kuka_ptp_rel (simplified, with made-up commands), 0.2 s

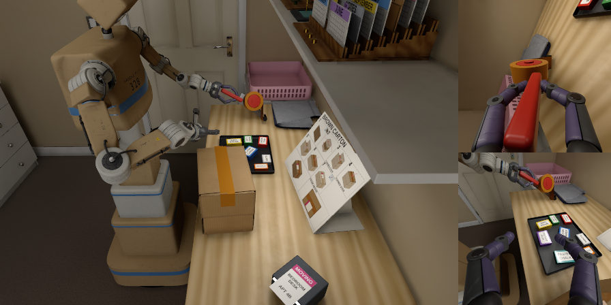R joints 30 53 -39 118 -47 1 146, 378 -119 219, 28 84 -47, 95 -31 0, 69, tips 0 -43 146, 0 43 147. L joints 8 49 -43 110 22 -38 72, 504 334 149, 92 -1 -39, -35 -46 -81, 15, tips 0 16 145, 0 -16 146. Torso joints 578. Base. Camera 487 -1163 872, -1 80 -60, 100 0 -2

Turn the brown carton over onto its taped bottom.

R: PTP_REL {A1 -0.04, A2 -0.05, A3 -0.04, A4 -0.13, A5 0.03, A6 0.02, A7 -0.13}
R: GRIP(69.7)
L: PTP_REL {A1 -2.81, A2 -6.05, A3 -0.40, A4 -2.12, A5 9.03, A6 1.96, A7 0.19}
L: GRIP(0.0)
L: SET_thumb({thumb_x 0.0, thumb_y 1.3, thumb_z 0.3})
L: SET_index({index_x 0.0, index_y 0.2, index_z -1.0})
